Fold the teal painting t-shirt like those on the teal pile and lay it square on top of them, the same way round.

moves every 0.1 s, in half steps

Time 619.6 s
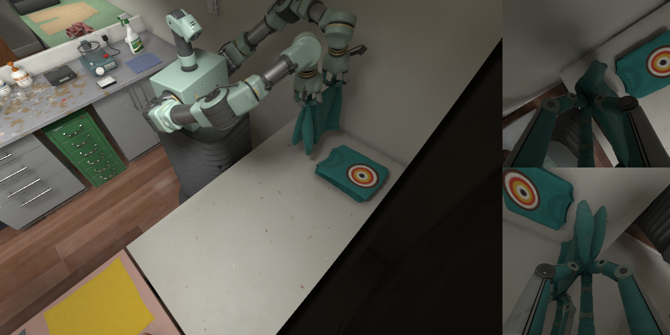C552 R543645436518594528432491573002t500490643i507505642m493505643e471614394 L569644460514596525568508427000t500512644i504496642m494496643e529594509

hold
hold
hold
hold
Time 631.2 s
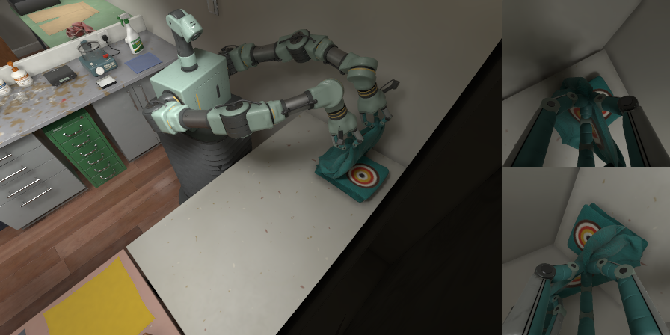C552 R578670406546588492437539567002t500490643i507505642m493504642e481629399 L606666427547588495564463432000t500512644i504497641m495497642e539621488

R502506493499498496500 L505504495497498495500
R499504496499500496500 L501502498
L498500501
hold
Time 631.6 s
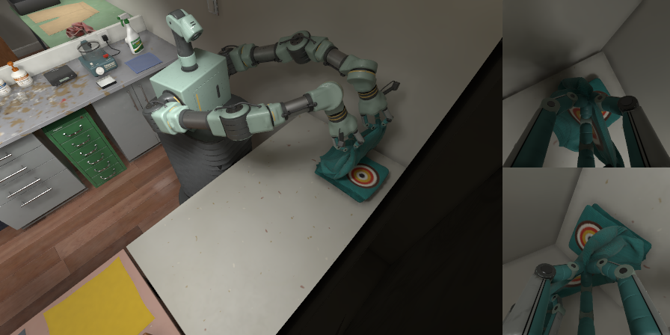C552 R579671405548587492437541566002t500490643i507505642m493504642e481630398 L607667426548588494564461433000t500512644i504497641m495497642e539622488

hold
hold
R495500497 L496502499498502501500
R494504493498500501500 L493506496494502502500
R493508487496502501500 L492512494493504504500
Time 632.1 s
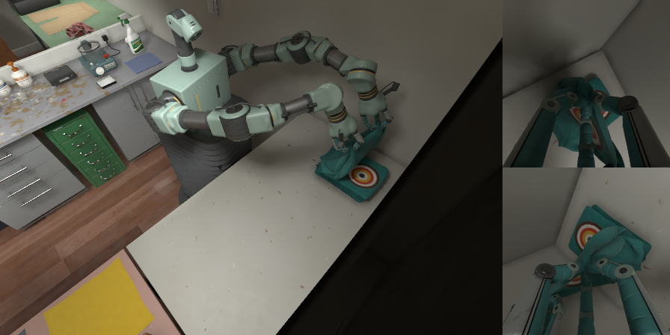C552 R579672404548587491437541566002t500490643i507505642m493504642e481630398 L607668425547588492563460433000t500512644i504497641m495497642e539622489

R493510487 L492514492493504506500
R492512486496502501500 L492516492493504506500
R493514483496502501500 L491516490491504506500
R493516483494502502500 L493518487491504506500
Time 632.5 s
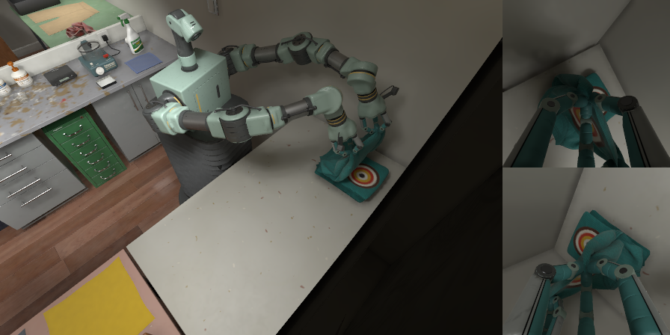C552 R578674401547588489438542566002t500490643i507505642m493504642e481631397 L606671423544589487563460434000t500512644i504497641m495497642e541624490

R495516483494502500500 L495520487489504507500
R496518485494502500500 L496522486491504504500
R497520482494502500500 L496522486490504503500
R500522484496500499500 L498524486
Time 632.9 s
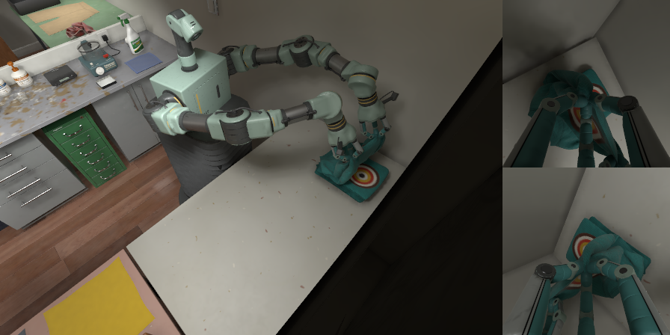C552 R578678398547587485438544565002t500490643i507505642m493504642e481632396 L606675421541589482563458434000t500512644i504497641m495497642e542627490

R502524483495500497500 L502526485494502500500
R504526482495500497500 L504526484494502500500
R506526482495500497500 L506526484493502498500
R508524483495502497500 L509526485493502498500
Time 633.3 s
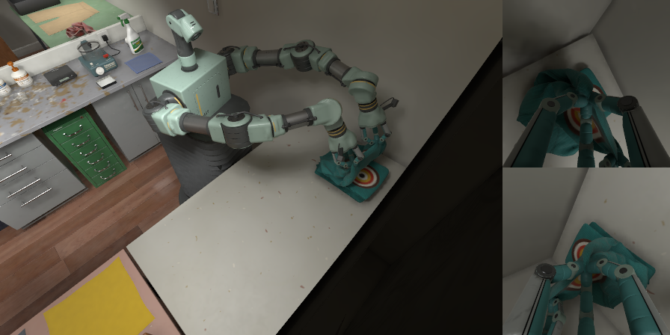C552 R580683395548586483439547564002t500490643i507505642m493504642e481635395 L607680417541589478562456435000t500512644i504497641m495497642e543631489

R509524485495502495500 L510526485493502498500
R509526487495502495500 L511526487493502498500
R509526487495500495500 L509528487493502498500
R509524487495500495500 L510526489493502496500
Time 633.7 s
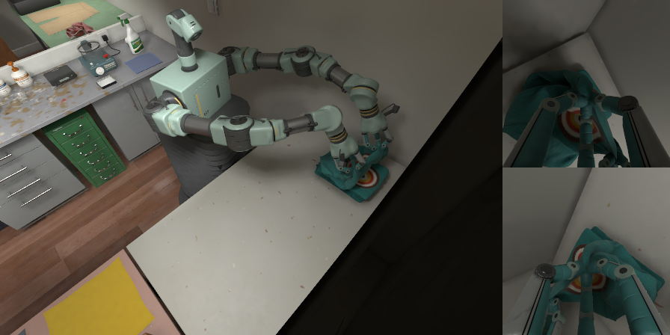C552 R582687393550584480441550563002t500490643i507505642m493504642e482639395 L610685415541587474561453436000t500512644i504497641m495497642e543635487

R507524488495500495500 L508526490
R508522490495500495500 L508522492495500495500
R508522490495500495500 L506522490495500495500
R508520490 L506522492495500495500
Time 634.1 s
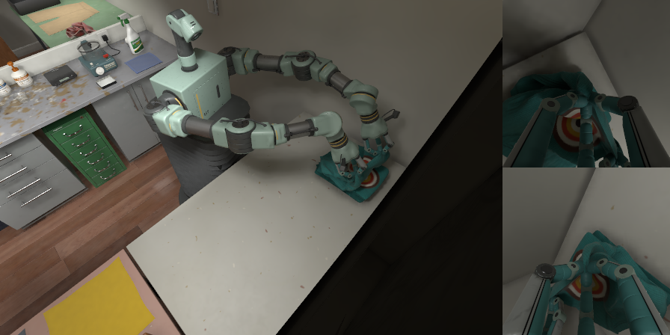C552 R584692391552582477442554561002t500490643i507504642m493504642e483642396 L612690412543585471559449438000t500512644i504497641m495497642e544639486

R506520490497500497500t500523484 L506520492495500495500
R504516491497500497500 L505520495
R504514491495500495500 L503516495497500495500
R502512493 L501514496
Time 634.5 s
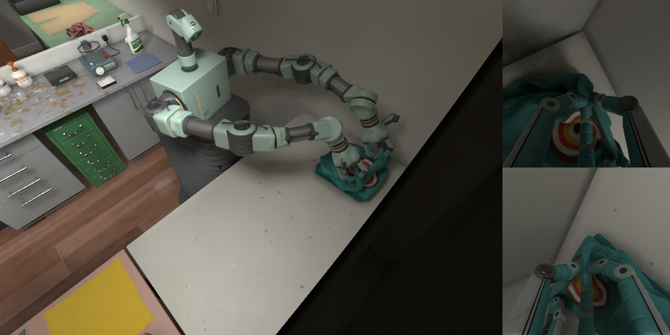C552 R586695389554581476443556560002t500490643i507504642m493504642e484645396 L614693411545584470558446439000t500512644i504497641m495497642e544642485

R502510493497500497500 L499512496497500497500
R499506498
L496502501
hold
hold
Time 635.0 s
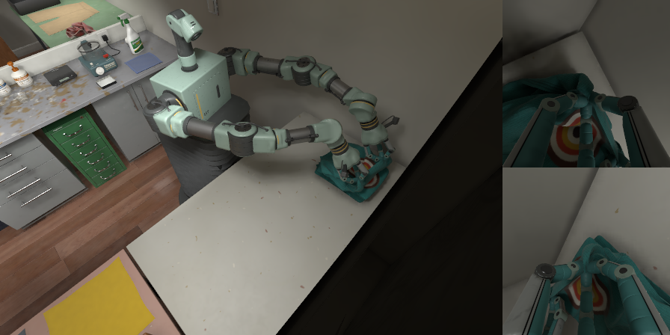C552 R587697388554580475443557560002t500490643i507504642m493504642e484647396 L615695410546583469558446439000t500512644i504497641m495497642e544644485

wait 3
L495494503
R494494502 L493492504
R492490502 L493488506
R491484504 L491486506502498499500
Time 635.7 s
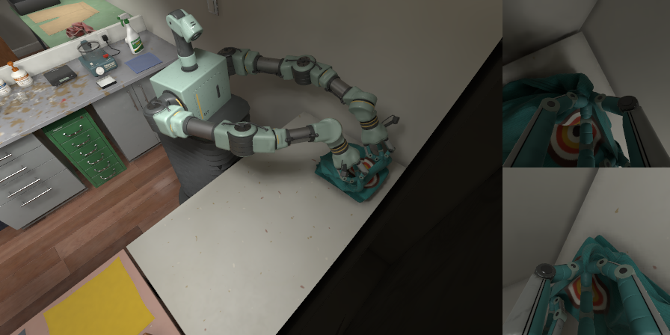C552 R587696388554580475443557560002t500490643i507504642m493504642e484646396 L614694410546583469558445439000t500512644i504497641m495497642e544643485

R491480504501500502500 L490482509
R489476507502500501500 L488478509504498501500
R488472509503500503500 L487472512504498501500
R486468510505500503500 L487468514506498500500
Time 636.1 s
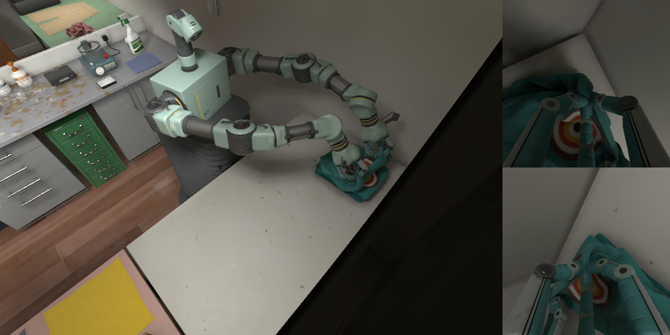C552 R586692390553581476443555560002t500490643i507504642m493504642e483644396 L613691412546584471559447439000t500512644i504497641m495497642e544641486

R486464510505500503500 L485462512506498500500
R485462512505500505500 L483460515507498502500
R483458515505500505500 L481458515507498502500
R482454517505500505500 L480456520507498502500
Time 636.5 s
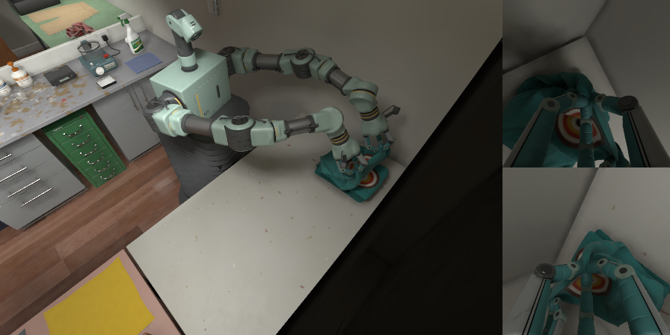C552 R584686392551583478441552562002t500490643i507504642m493504642e483640396 L611685414545586475560450437000t500512644i504497641m495497642e543636486

R480450518505500505500 L479454522509498502500
R478450520506500507500 L477448523509498504500
R476448521506500507500 L475448523509498504500
R475448523508500506500 L474446526509498504500
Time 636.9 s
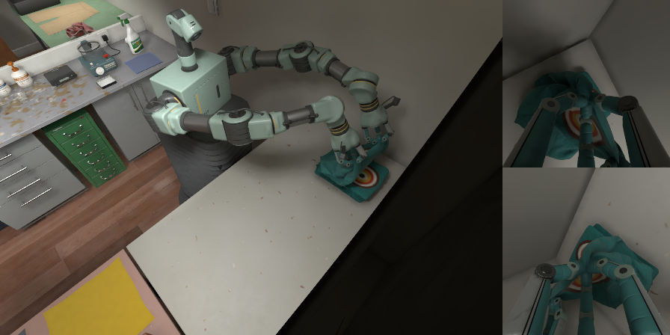C552 R581678395548586481440548564002t500490643i507504642m493504642e482634397 L608677417544588480562455436000t500512644i504497641m495497642e542630487

R473446524508500506500 L470446529509498504500
R472446526508500508500 L469446531512498505500
R470444529508500508500 L467444531512498505500
R469444531508500508500 L467444533512500505500
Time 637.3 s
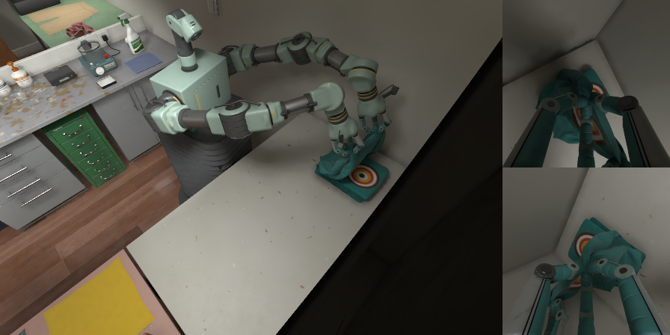C552 R576669399544589486438542566002t500490643i507505642m493504642e481628398 L604668422541590486564461434000t500512644i504497641m495497642e540623489

R467442531508500508500 L465444534512500505500
R465444534508500508500 L466444536512498507500
R465444534511500510500 L464444536513498509500
R465444534513500511500 L464446536515498510500
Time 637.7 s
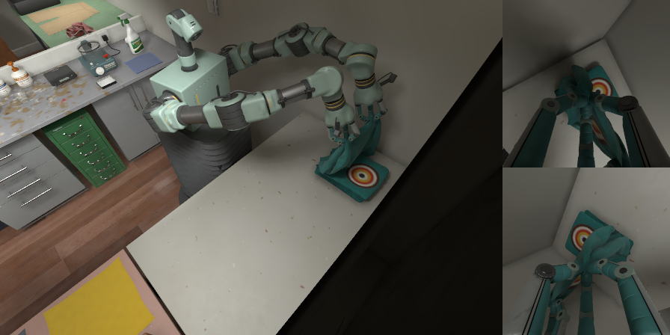C552 R571660405539591491436535568002t500490643i507505642m493504642e479622400 L598659428537592493565468431000t500512644i504496641m495497642e538616491

R465446534514500513500 L464446534515500510500
R465446534514500513500 L462448537515500510500
R464450534511500512500 L462452537513500511500
R464454534511500512500 L461456539513500511500
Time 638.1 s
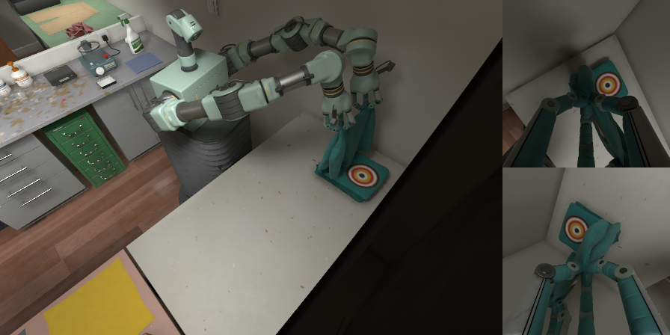C552 R566652411533594498434525570002t500490643i507505642m493504642e479616405 L592650434531595501567478429000t500512644i504496641m495497643e534610490

R462460537511500512500 L460462537513500511500
R462464535513500511500 L460466537513500511500
R462470535513500511500 L460472537513500511500
R461474533513500511500 L460476537513500511500
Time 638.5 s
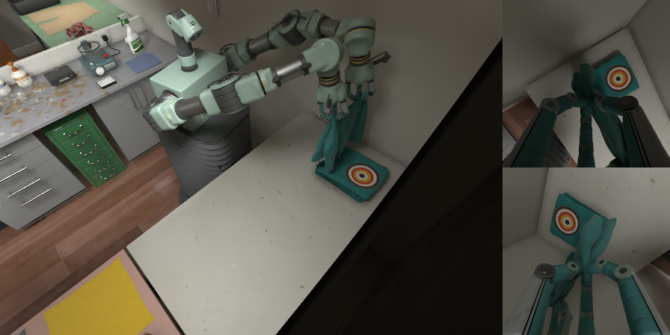C552 R560646417526596505432515572002t500490643i507505642m493505642e478612407 L586645440525596508568488428000t500512644i504496641m495497643e531606492

R461480533511500512500 L460480537513500511500
R463482532511500512500 L462484537511498510500
R464484530511500510500 L465488534511500510500
R466486528511500510500 L467490531511500510500
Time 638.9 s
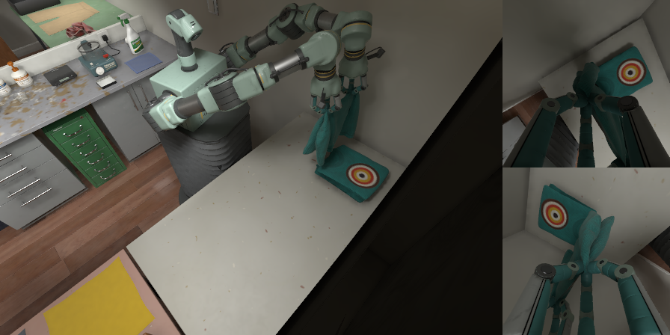C552 R554643423520597511432506573002t500490643i507505642m493505643e476610408 L580642447519597514569497427000t500512644i504496641m495497643e530601495

R467490525508500508500 L470490527510500508500
R469492523508500508500 L469492525508500508500
R475492521506500507500 L473494522506500507500
R476492519505500505500 L476494521505500505500
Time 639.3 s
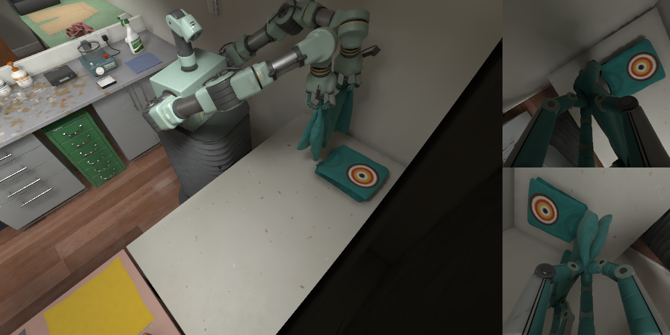C552 R550642427516598515432500573002t500490643i507505642m493505643e475608407 L576641450515597519569503427000t500512644i504496641m495497643e529599497

R482494517505500505500 L482494517505500503500
R483494513 L485496514505500503500
R487496507 L488496509503500503500
R489496505502500501500
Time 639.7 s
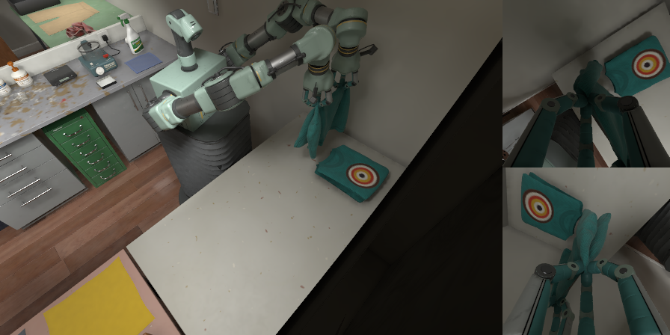C552 R548641429514597517432497573002t500490643i507505642m493505643e474608406 L574641453513597521569506427000t500512644i504496641m495497643e529597499

L493496504
hold
hold
hold
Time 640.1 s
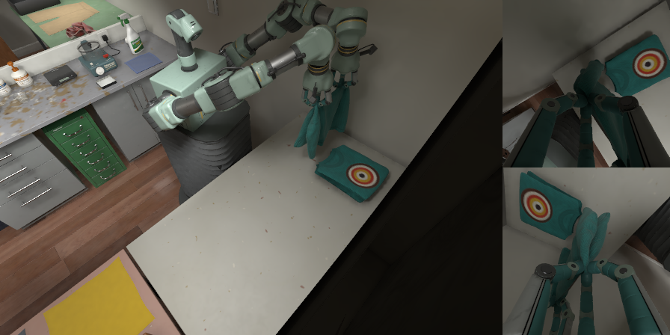C552 R548641429514597518432496573002t500490643i507505642m493505643e474608406 L574641453513597521569507428000t500512644i504496641m495497643e528597499

hold
hold
hold
hold
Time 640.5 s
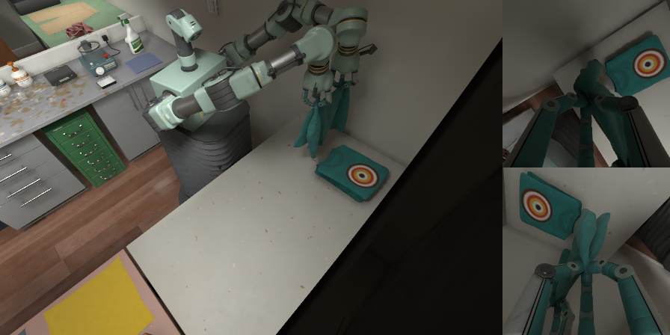C552 R548641429514597518432496573002t500490643i507505642m493505643e474608406 L574641453513597521569506428000t500512644i504496641m495497643e528597499

hold
hold
hold
hold
hold
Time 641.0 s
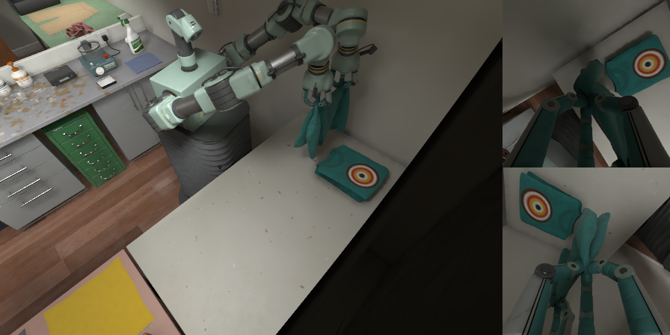C552 R548641429514597518432496573002t500490643i507505642m493505643e474608406 L574641453513597521569506428000t500512644i504496641m495497643e528597499

hold
hold
hold
B500496495
B498485482
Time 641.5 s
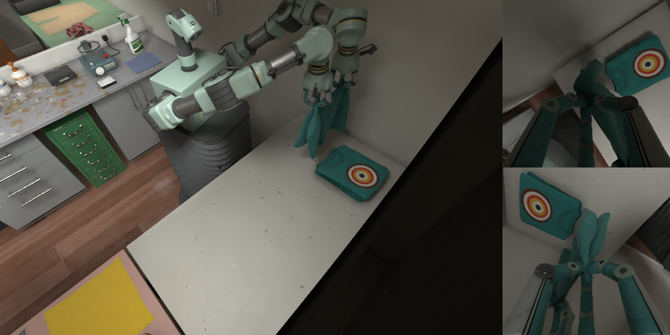C552 R548641429514597518432496573002t500490643i507505642m493505643e474608405 L574641453513597521568506427000t500512644i504496641m495497643e528597499

B496470463
B494458447
R481496484501500498500 B493452439
B493453441
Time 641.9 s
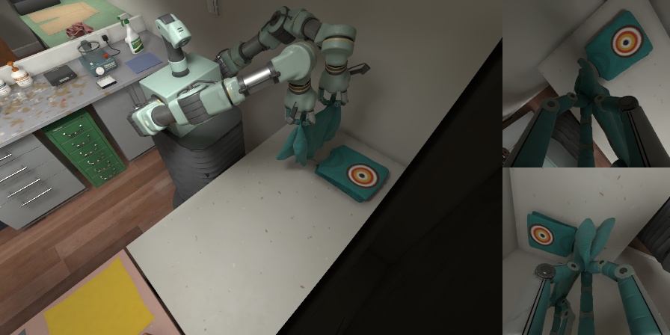C552 R528641402516597516442496581002t500490643i507505642m493505643e452608388 L557641422515597519558507419000t500512644i504496641m494497643e518597474

Lm528516474 B495462453
B498478472
hold
hold
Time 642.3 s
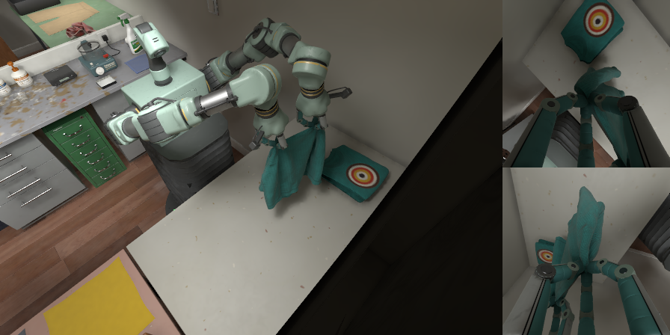C552 R511641385518597515449496586002t500490643i507505642m493505642e437608380 L542640402518597518551507414000t500512644i504496641m494497643e510597459

hold
hold
hold
hold
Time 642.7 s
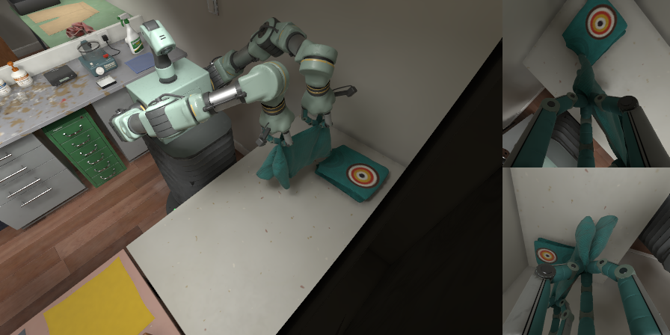C552 R514642386517597514449496586002t500490643i507505642m493505642e437608379 L544641404517597518551507414000t500512644i504496641m494497643e510597459

hold
hold
hold
R499498502
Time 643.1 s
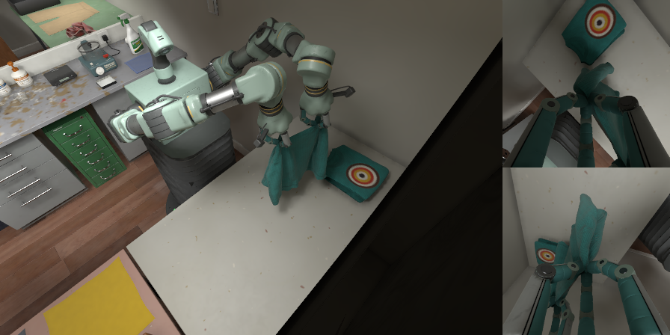C552 R514641386517597514449496586002t500490643i507505642m493505642e437608379 L544641404517597518551506414000t500512644i504496641m494497643e510597459

hold
hold
hold
hold
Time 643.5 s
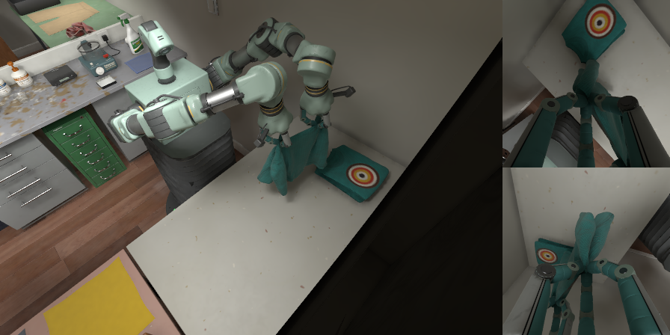C552 R514641386517597514449496586002t500490643i507505642m493505642e437608379 L544641404517597518551507414000t500512644i504496641m494497643e510597459

hold
hold
hold
hold
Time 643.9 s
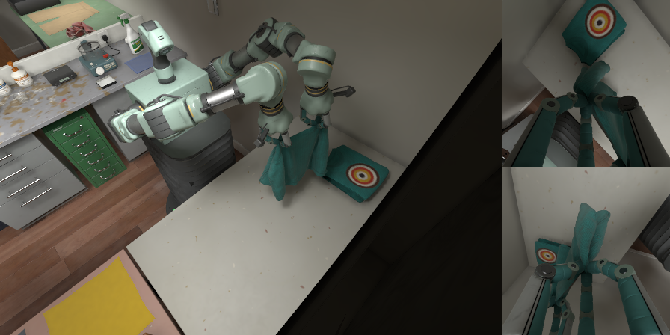C552 R514641386517597514449496586002t500490643i507505642m493505642e437608379 L544641404517597518551507414000t500512644i504496641m494497643e510597459

hold
hold
hold
hold
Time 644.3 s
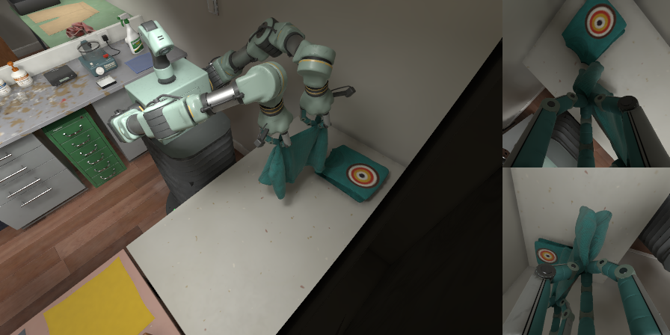C552 R514641386517597514449496586002t500490643i507505642m493505642e437608379 L544641404517597518551507414000t500512644i504496641m494497643e510597459

hold
hold
hold
hold
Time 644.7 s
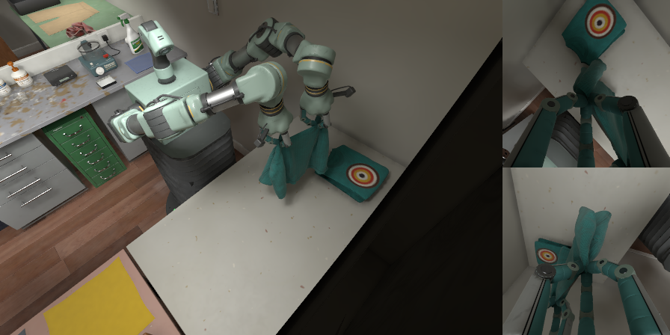C552 R514641386517597514449496586002t500490643i507505642m493505642e437608379 L544641404517597518551507414000t500512644i504496641m494497643e510597459

hold
hold
hold
hold
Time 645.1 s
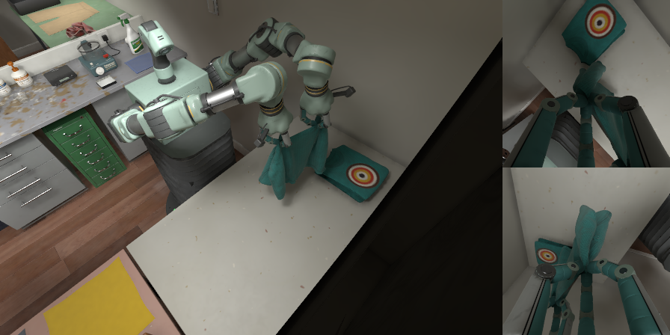C552 R514641386517597514449496586002t500490643i507505642m493505642e437608379 L544641404517597518551507414000t500512644i504496641m494497643e510597459

hold
hold
hold
hold
